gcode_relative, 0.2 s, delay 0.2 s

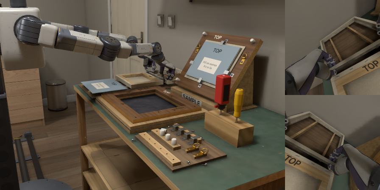R 802 -74 48, 1 11 -99, 100 -2 0, 10, tips 15 34 124, 24 56 125, 7 62 125, -10 40 63, -21 39 57. L 805 137 49, 0 -10 -99, -100 2 0, 9, tips 15 -34 124, 23 -56 125, 6 -61 125, -10 -40 63, -21 -40 56. Base. Camera -76 -1535 493, 42 85 -30, 90 -44 0

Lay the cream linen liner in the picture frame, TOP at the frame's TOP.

T1 G91 G1 X-0.5 Y0.3 Z23.9 A0.0 B0.0 C0.0 S0.0
T1 M100 (ring) 0.1 0.4 -1.5
T1 M100 (little) -0.7 0.0 -1.2
T2 G91 G1 X0.0 Y0.3 Z24.3 A0.0 B0.0 C0.0 S0.0
T2 M100 (ring) 0.1 0.0 -1.4
T2 M100 (little) -0.4 0.0 -1.0
